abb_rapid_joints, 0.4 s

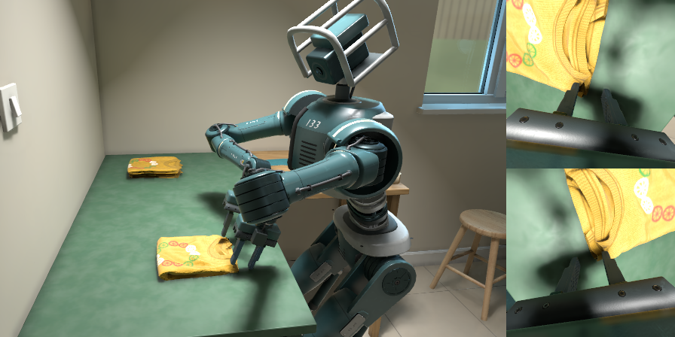R joints 73 23 -100 131 46 -91 18, 315 -26 27, 35 8 -94, 94 2 35, 40. L joints 91 36 -121 143 45 -79 28, 303 123 25, 35 -2 -93, -93 -5 -35, 40. Torso joints 314. Base. Camera 436 1079 616, -15 -93 -33, -99 15 3
T_ROB_R: MoveAbsJ [72.6,22.6,-100.0,131.0,46.4,-91.1,18.4], vmax, fine, tool0;
T_ROB_R: g_MoveTo 39.9;
T_ROB_L: MoveAbsJ [90.9,36.0,-121.1,142.6,45.0,-78.5,28.3], vmax, fine, tool0;
T_ROB_L: g_MoveTo 40.1;
Set_torso [314.3];
Set_base [0.0,0.0,0.0];

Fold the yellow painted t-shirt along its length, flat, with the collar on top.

T_ROB_R: MoveAbsJ [72.0,22.8,-97.9,130.5,52.5,-90.6,17.1], vmax, fine, tool0;
T_ROB_R: g_MoveTo 42.9;
T_ROB_L: MoveAbsJ [91.4,35.4,-119.5,142.0,52.7,-77.6,26.2], vmax, fine, tool0;
T_ROB_L: g_MoveTo 43.1;
Set_base [-0.2,0.1,0.0];
